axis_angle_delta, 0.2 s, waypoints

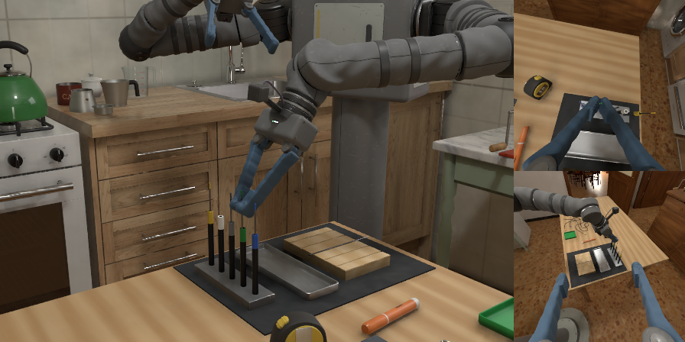R 422 -89 379, 51 61 -61, 82 -56 13, 124. L 722 112 151, 54 -22 -81, -38 -93 0, 1. Camera 1451 603 459, -81 -52 -27, -54 84 0

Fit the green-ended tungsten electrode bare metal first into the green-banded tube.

left position: 0.0 0.0 -1.2; rotation: -0.27 0.84 0.47 0.1; gripper: 1.6
